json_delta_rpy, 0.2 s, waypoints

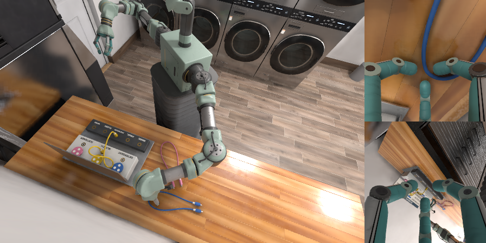R 400 -302 213, 47 55 -69, -86 47 -20, 29, tips 0 -22 147, 19 11 146, -20 11 147. L 478 520 3, 0 0 -100, -9 100 0, 28, tips 0 22 133, 19 -11 133, -19 -11 133. Base. Camera 468 667 866, -32 -42 -85, -86 50 8

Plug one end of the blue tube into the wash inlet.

{"right": {"position": {"x": 0.1, "y": 0.0, "z": 0.0}, "thumb": {"thumb_x": 0.0, "thumb_y": -0.3, "thumb_z": 0.3}, "index": {"index_x": -0.1, "index_y": 0.0, "index_z": 0.0}, "middle": {"middle_x": 0.3, "middle_y": -0.1, "middle_z": -0.1}}, "left": {"position": {"x": 2.0, "y": 0.8, "z": -0.3}, "rotation": {"roll": 0.0, "pitch": 0.1, "yaw": 3.5}, "thumb": {"thumb_x": 0.0, "thumb_y": -0.1, "thumb_z": 0.5}, "index": {"index_x": -0.5, "index_y": 0.4, "index_z": -0.2}, "middle": {"middle_x": -0.2, "middle_y": -0.3, "middle_z": 0.3}}, "base": {"forward": 0.0, "left": 0.1, "turn_left": 0.0}}
